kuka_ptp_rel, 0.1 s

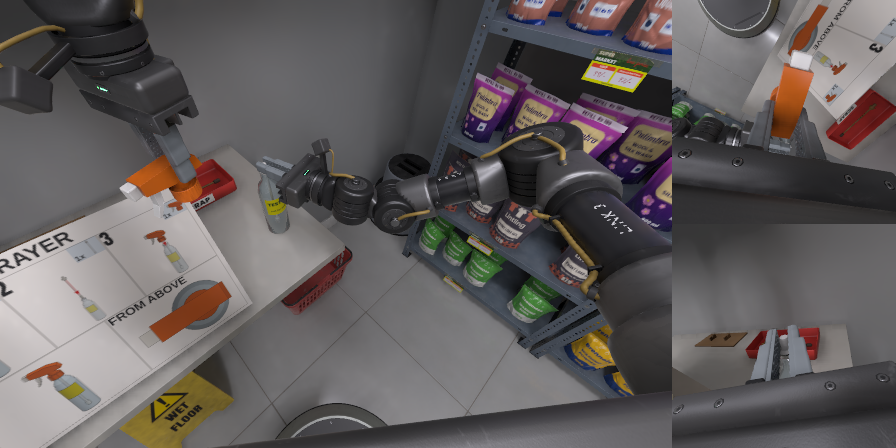R joints 82 18 -118 98 35 -24 -103, 615 94 211, 58 81 0, 81 -58 1, 11. L joints 142 24 -110 115 -71 44 146, 424 165 366, 0 0 -100, 56 83 0, 23. Torso joints 761. Base. Camera 127 -8 591, 63 -6 -77, -10 -100 0

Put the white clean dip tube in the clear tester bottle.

R: PTP_REL {A1 -0.08, A2 0.01, A3 0.07, A4 -0.11, A5 -0.05, A6 0.10, A7 0.00}
R: GRIP(40.1)
L: GRIP(12.8)
